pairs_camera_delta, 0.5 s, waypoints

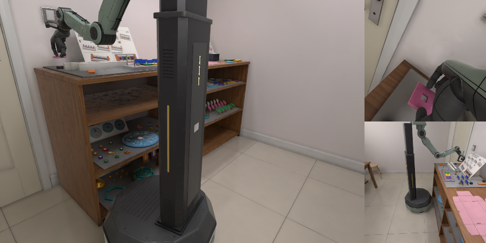R -754 -398 1291, -4 93 36, -76 -26 60, 32, tips 21 22 132, 22 91 133, 8 54 76, -14 52 67. Base. Camera 1045, 2 -94 -35

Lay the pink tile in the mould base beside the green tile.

position x=+178 y=-24 z=-43 rotation rx=+0.2 ry=+1.2 rz=+1.6 grip=-15 thumb thumb_x=+1 thumb_y=+12 thumb_z=-3 index index_x=+1 index_y=-11 index_z=-3 middle middle_x=+0 middle_y=+0 middle_z=+0 ring ring_x=+0 ring_y=+0 ring_z=+0 | base forward=+0 left=+0 turn_left=+0.0
